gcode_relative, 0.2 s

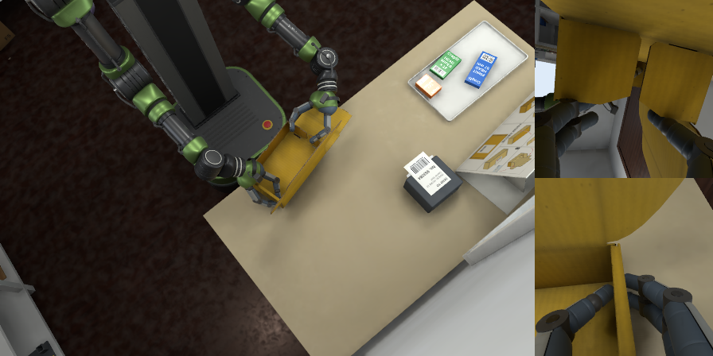R 627 -107 854, 77 7 -63, 18 -98 11, 7, tips 0 -18 145, 12 6 147, -12 5 146. L 532 95 901, 28 -95 -13, 95 30 -11, 56, tips 0 36 145, 12 -38 146, -12 -36 146. Base. Camera 1071 -209 2334, -33 8 -94, 61 78 -14

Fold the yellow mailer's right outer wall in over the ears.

T1 G91 G1 X0.0 Y0.0 Z0.0 A0.0 B0.0 C0.0 S0.1
T2 G91 G1 X-1.4 Y-1.4 Z0.2 A0.0 B0.0 C0.0 S56.2
T2 M100 (thumb) 0.0 0.3 0.9
